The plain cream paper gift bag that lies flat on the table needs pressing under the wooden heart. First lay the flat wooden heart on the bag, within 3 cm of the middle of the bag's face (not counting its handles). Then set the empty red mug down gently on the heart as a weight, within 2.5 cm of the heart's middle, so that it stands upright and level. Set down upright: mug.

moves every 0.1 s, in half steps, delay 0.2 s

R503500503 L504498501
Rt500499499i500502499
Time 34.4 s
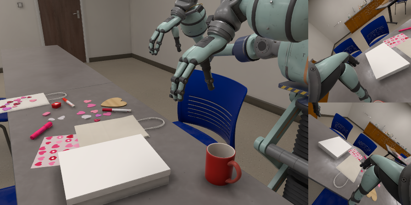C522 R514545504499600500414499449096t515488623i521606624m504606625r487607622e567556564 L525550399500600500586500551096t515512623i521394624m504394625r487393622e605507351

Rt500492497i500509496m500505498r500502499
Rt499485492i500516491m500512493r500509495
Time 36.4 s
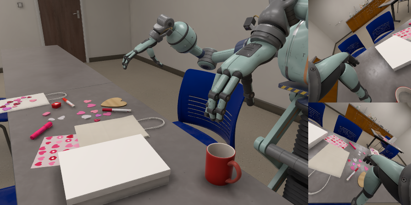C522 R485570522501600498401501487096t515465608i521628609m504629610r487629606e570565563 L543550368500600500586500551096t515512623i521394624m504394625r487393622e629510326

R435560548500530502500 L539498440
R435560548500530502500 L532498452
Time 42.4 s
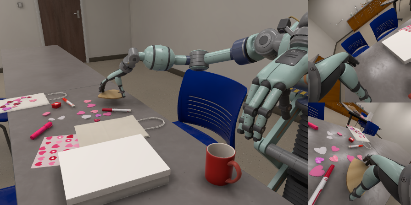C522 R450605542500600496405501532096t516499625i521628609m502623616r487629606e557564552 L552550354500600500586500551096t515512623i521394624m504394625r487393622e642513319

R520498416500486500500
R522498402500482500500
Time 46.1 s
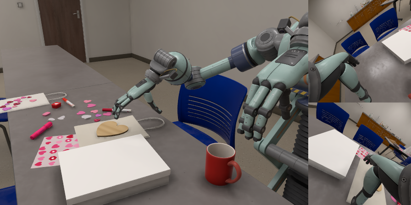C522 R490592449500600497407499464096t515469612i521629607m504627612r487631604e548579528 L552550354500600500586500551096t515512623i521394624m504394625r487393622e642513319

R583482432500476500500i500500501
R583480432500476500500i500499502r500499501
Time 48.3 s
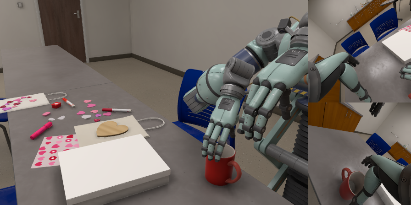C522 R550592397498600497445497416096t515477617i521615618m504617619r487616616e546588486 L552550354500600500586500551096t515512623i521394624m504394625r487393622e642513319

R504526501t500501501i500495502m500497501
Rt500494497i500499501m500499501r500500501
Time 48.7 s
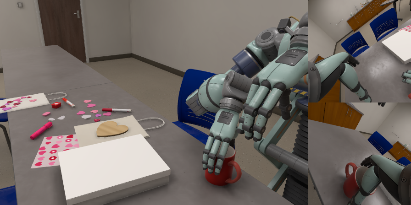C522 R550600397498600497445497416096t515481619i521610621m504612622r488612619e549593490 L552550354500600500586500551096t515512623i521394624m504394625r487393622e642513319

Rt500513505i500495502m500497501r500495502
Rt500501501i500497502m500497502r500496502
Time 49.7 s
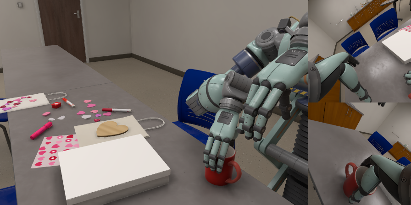C522 R550600397498600497445497416083t515495624i521594625m504593625r488592622e549593490 L552550354500600500586500551096t515512623i521394624m504394625r487393622e642513319

Rt500504500i500496500m500501500r500495500
Rt499498500i501500500r500501500
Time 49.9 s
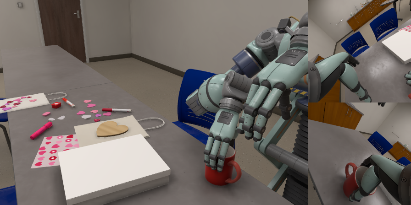C522 R550600397498600497445497416075t515498624i521587625m504588625r488586622e549593490 L552550354500600500586500551096t515512623i521394624m504394625r487393622e642513319

Rt500510501i500496500m500497500r500499500
Rt500520501i500491500m500493500r500498500
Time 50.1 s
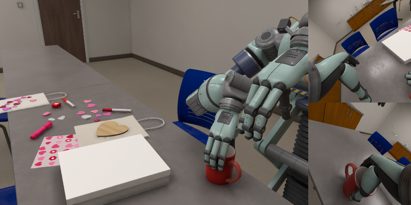C522 R550600397498600497445497416073t516499624i521585625m504588625r488585622e549593490 L552550354500600500586500551096t515512623i521394624m504394625r487393622e642513319

Rt501527500i499487499m500491499r500497500
R502492500i500487499r500496500
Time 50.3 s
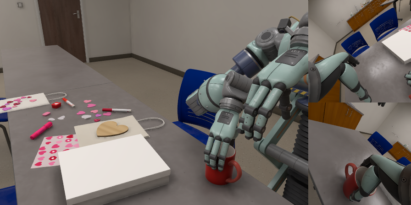C522 R550600397498600497445497416071t516501624i521584626m504588625r488585622e549593490 L552550354500600500586500551096t515512623i521394624m504394625r487393622e642513319

R502486500t500524499i500486499m500491499
R502472500r501495500
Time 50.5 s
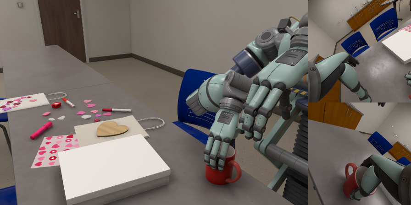C522 R550599397498600497445497416069t516502625i521584626m504588625r487585622e549593490 L552550354500600500586500551096t515512623i521394624m504394625r487393622e642513319

R502460500t499523499m501490499
R502448500e480472479
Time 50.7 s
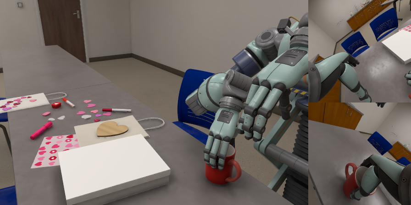C522 R550598397498600497445497416069t516502625i522584626m504588625r487585622e549593490 L552550354500600500586500551096t515512623i521394624m504394625r487393622e642513319

R502448499
R502464500
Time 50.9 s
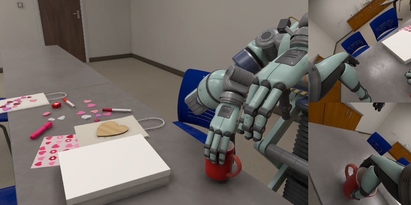C522 R550593397498600497445497416066t516503625i522581626m504587625r487585622e547590487 L552550354500600500586500551096t515512623i521394624m504394625r487393622e642513319

R504484501
hold
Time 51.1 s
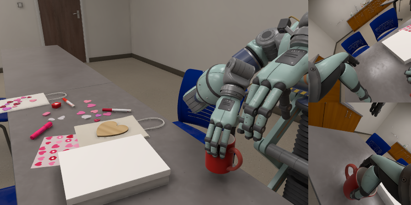C522 R550589397498600497445497416066t516503625i522581626m504587625r487585622e546588486 L552550354500600500586500551096t515512623i521394624m504394625r487393622e642513319

hold
R489494512500502500500t498523499m500490499
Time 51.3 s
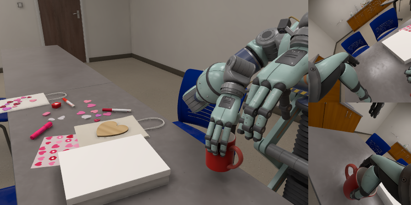C522 R550589397498600497445497416066t516503625i522581626m504587625r487585622e545587485 L552550354500600500586500551096t515512623i521394624m504394625r487393622e642513319

R472490524500504500500
R451484542500508500500
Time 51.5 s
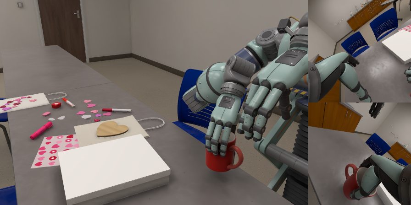C522 R549588398498600497445497417066t516503625i522581626m504587625r487585622e545587486 L552550354500600500586500551096t515512623i521394624m504394625r487393622e642513319

R436480552500510500500
R425476562500512500500
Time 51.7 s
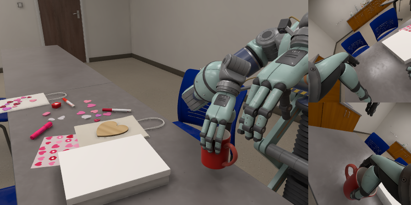C522 R546588400498600497444497417066t516503625i522581626m504587626r487585622e545587488 L552550354500600500586500551096t515512623i521394624m504394625r487393622e642513319

R420474565500512500500
R418474567500514502500
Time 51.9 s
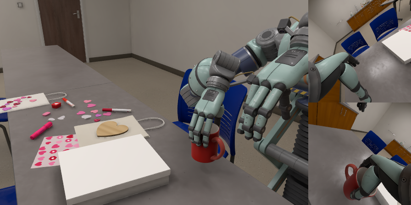C522 R536585407498600497440497420066t515503625i522581626m504587626r487585622e543584496 L552550354500600500586500551096t515512623i521394624m504394625r487393622e642513319

R418476567500514502500
R418482567500514500500
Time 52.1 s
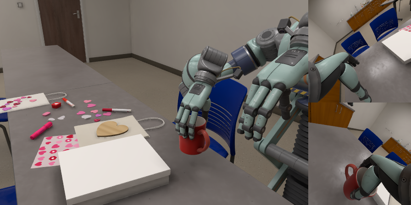C522 R529584412498600497437497422066t515503625i522581626m504587626r487585622e542583500 L552550354500600500586500551096t515512623i521394624m504394625r487393622e642513319

R416486566500514500500
R416492566500514500500
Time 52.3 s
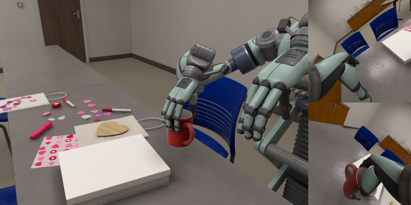C522 R518581421498600497432497427066t515503625i522581626m504587626r487585622e541580509 L552550354500600500586500551096t515512623i521394624m504394625r487393622e642513319

R416494566500512502500
R418496567501512502500
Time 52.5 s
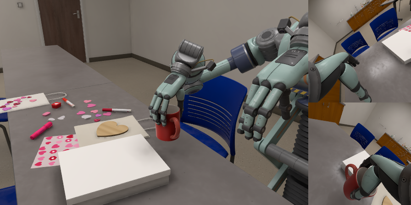C522 R511581426498600497429497429066t515503625i522581626m504587626r487585622e542579512 L552550354500600500586500551096t515512623i521394624m504394625r487393622e642513319

R416496568501514502500
R418496567500514500500
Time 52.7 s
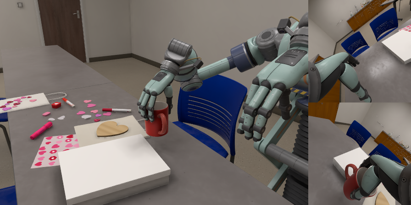C522 R502581432498600497426496432066t515503625i522581626m504587626r487585622e542577518 L552550354500600500586500551096t515512623i521394624m504394625r487393622e642513319

R418496567500514500500
R418496567500514502500
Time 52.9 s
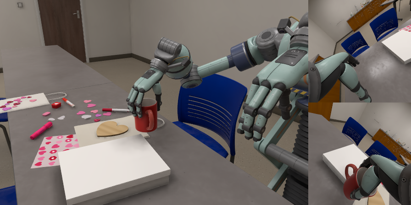C522 R493581439497600498423497436066t515503625i522581626m504587626r487585622e543575522 L552550354500600500586500551096t515512623i521394624m504394625r487393622e642513319

R418498565500514502500
R418506565500514502500
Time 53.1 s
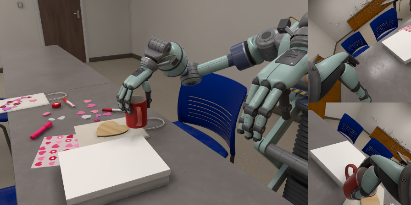C522 R484581446498600498420497440066t515503625i522581626m504587626r487585622e543573525 L552550354500600500586500551096t515512623i521394624m504394625r487393622e642513319

R420516565500512500500
R426530560500512502500
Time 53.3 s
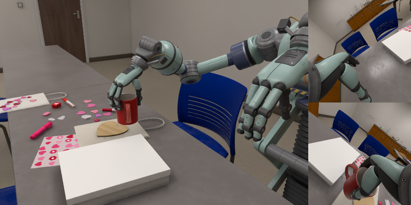C522 R473582454498600498417497445066t515503625i522581626m504587626r487585622e543571527 L552550354500600500586500551096t515512623i521394624m504394625r487393622e642513319

R433540554501512502500
R456546539
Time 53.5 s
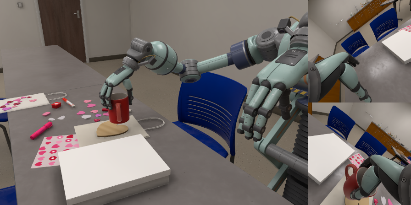C522 R466584459498600498415497447066t515503625i522581626m504587626r487585622e542571527 L552550354500600500586500551096t515512623i521394624m504394625r487393622e642513319

R478542521500504502500
R496532509
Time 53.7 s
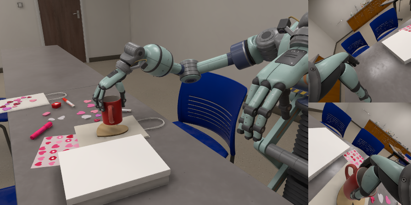C522 R459589464498600499413497451066t515503625i522581626m504587626r487585622e543571527 L552550354500600500586500551096t515512623i521394624m504394625r487393622e642513319

R501522504 L504498501
R504516501t500523499i498489499
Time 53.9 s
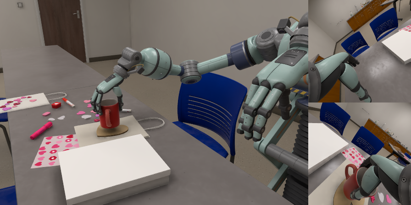C522 R457594466497600498412497452066t515503625i522581626m504587626r487585622e544572527 L552550354500600500586500551096t515512623i521394624m504394625r487393622e642513319

R504514501
R504508501
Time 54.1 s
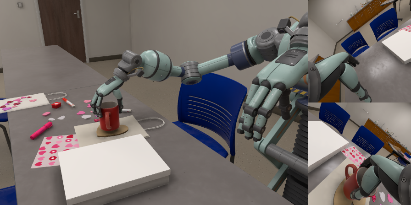C522 R457596466497600498412496452066t515503625i522581626m504587626r487585622e544573528 L552550354500600500586500551096t515512623i521394624m504394625r487393622e642513319

R504500501500500500500
hold
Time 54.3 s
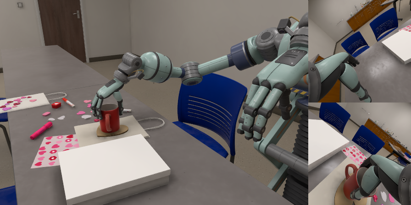C522 R457598466497600498412496452066t515503625i521581626m504587626r487585622e544574528 L552550354500600500586500551096t515512623i521394624m504394625r487393622e642513318

hold
Rt500518500i499491499m501493499r501496499
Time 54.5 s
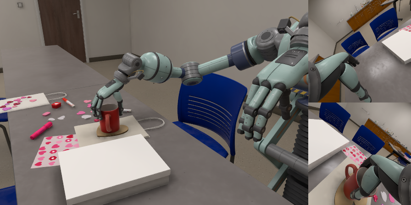C522 R457598466497600498412496452066t515503625i521581626m504587626r487585622e544574528 L552550354500600500586500551096t515512623i521394624m504394625r487393622e642513318

Rt500506500i500497500m500498500r500499500
Rt500499500i500501500m500501500r500501500
hold
Ri500501500m500501500r500501500
Rt500500501i500501500m500501500r500501500
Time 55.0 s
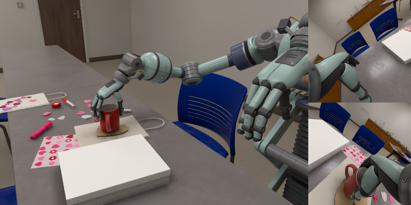C522 R457598466497600498412496452068t516501624i521582626m504588626r487586622e544574528 L552550354500600500586500551096t515512623i521394624m504394625r487393622e642513318

Rt500498500i500503500m500503500r500503500
Rt500494500i500509500m500507500r500509500
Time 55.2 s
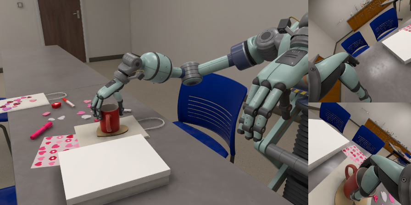C522 R457597465497600498412496452071t516500625i521583626m504589626r487587622e544574528 L552550354500600500586500551096t515512623i521394624m504394625r487393622e642513318

Rt500490499i500515500m500510500r500512500
Rt500489498i499513500m500511500r500511500
Rt500490497i500512499m500511500r501509500
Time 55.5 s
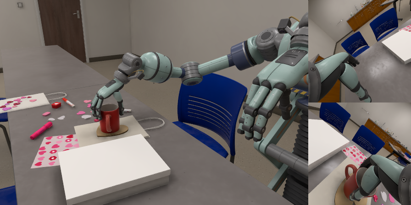C522 R457597466497600498412497452076t516498625i521587626m504592626r487590622e544574528 L552550354500600500586500551096t515512623i521394624m504394625r487393622e642513318

R504494501t499490495i500511496m500511498r500511498
R504480501t499489495i500512495m500511496r500512496
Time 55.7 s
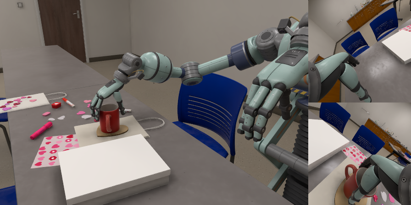C522 R457597466497600498412497452096t516489623i521599626m504601626r487600622e544574528 L552550354500600500586500551096t515512623i521394624m504394625r487393622e642513318

R503464503t500492496m500508496r500509496
R505444503t500498498i500505497r500505497
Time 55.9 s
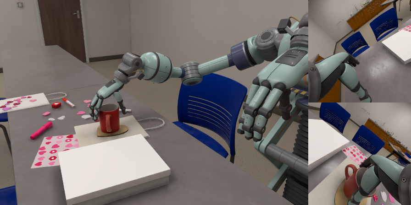C522 R457597465497600498412497452096t515483621i521606624m504608625r487607621e544573527 L552550354500600500586500551096t515512623i521394624m504394625r487393622e642513318

R511430505
R527424515t500503500
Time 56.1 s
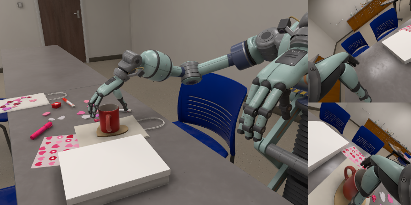C522 R458593466497600498413497452096t515478618i521612621m503613622r487613618e543571527 L552550354500600500586500551096t515512623i521394624m504394625r487393622e642513318

R545430525t500502501
R558442533t500501501
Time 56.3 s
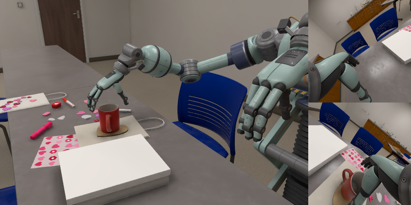C522 R458587466497600498412497452096t515479618i521612620m503614622r487614618e542570527 L552550354500600500586500551096t515512623i521394624m504394625r487393622e642513318

R560454533
R551466529
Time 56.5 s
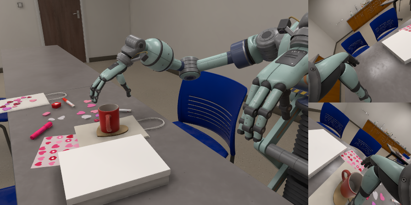C522 R464578469497600499412496452096t515481619i521613620m503614621r487614617e544567533 L552550354500600500586500551096t515512623i521394624m504394625r487393622e642513318

R538476522
R522488512
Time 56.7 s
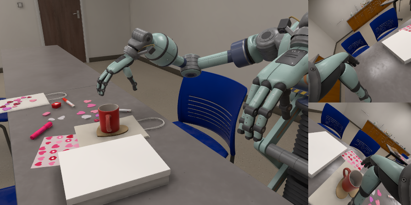C522 R469575472496600499412496452096t515480619i521613620m503614621r487614617e545566536 L552550354500600500586500551096t515512623i521394624m504394625r487393622e642513318

hold
hold
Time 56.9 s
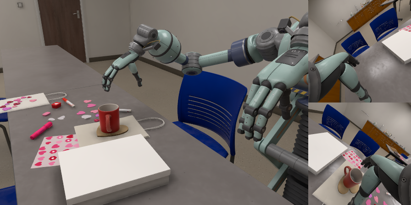C522 R473572474497600499412496452096t515480619i521613620m503614621r487614617e547565539 L552550354500600500586500551096t515512623i521394624m504394625r487393622e642513318

hold
hold
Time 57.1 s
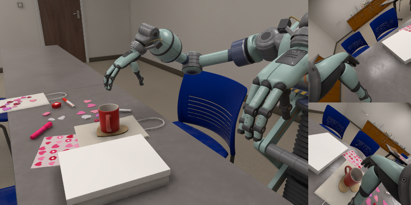C522 R473572474497600499412497452096t515480619i521613620m503614621r487614617e547565540 L552550354500600500586500551096t515512623i521394624m504394625r487393622e642513318

hold
hold
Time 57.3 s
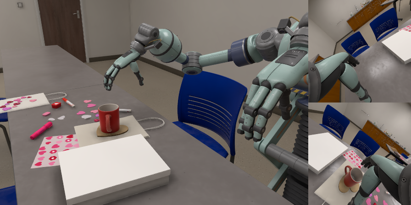C522 R473572474497600499412497452096t515480619i521613620m503614621r487614617e547565540 L552550354500600500586500551096t515512623i521394624m504394625r487393622e642513318

hold
hold
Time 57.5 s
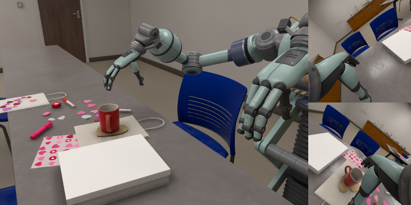C522 R473572474497600499412497452096t515480619i521613620m503614621r487614617e547565540 L552550354500600500586500551096t515512623i521394624m504394625r487393622e642513318

hold
hold
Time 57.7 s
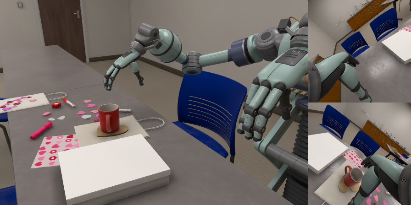C522 R473572474497600499412497452096t515480619i521613620m503614621r487614617e547565540 L552550354500600500586500551096t515512623i521394624m504394625r487393622e642513318

hold
hold
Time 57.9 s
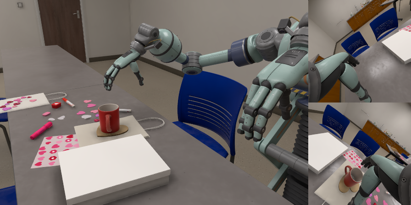C522 R473572474497600499412497452096t515480619i521613620m503614621r487614617e547565540 L552550354500600500586500551096t515512623i521394624m504394625r487393622e642513318

done
